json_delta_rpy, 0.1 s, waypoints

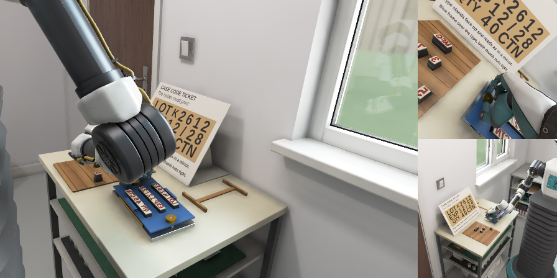R 226 -445 26, 0 0 -100, 31 -95 0, 11, tips 17 29 106, 18 66 107, 7 44 67, -10 40 60, -21 40 55. Base. Camera -512 -194 458, 78 -53 -33, -52 -85 11

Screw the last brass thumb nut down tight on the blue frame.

{"arm": {"position": {"x": 0.8, "y": -1.0, "z": -1.1}, "rotation": {"roll": -0.1, "pitch": -0.1, "yaw": -8.5}, "grip": 0.00, "thumb": {"thumb_x": 1.8, "thumb_y": 17.7, "thumb_z": -7.7}, "index": {"index_x": 2.6, "index_y": -15.3, "index_z": -7.2}, "middle": {"middle_x": 0.0, "middle_y": 0.0, "middle_z": -2.1}, "ring": {"ring_x": 0.0, "ring_y": 0.6, "ring_z": -1.8}, "little": {"little_x": 0.3, "little_y": 0.1, "little_z": -0.7}}, "base": {"forward": 0.0, "left": -0.1, "turn_left": 0.0}}
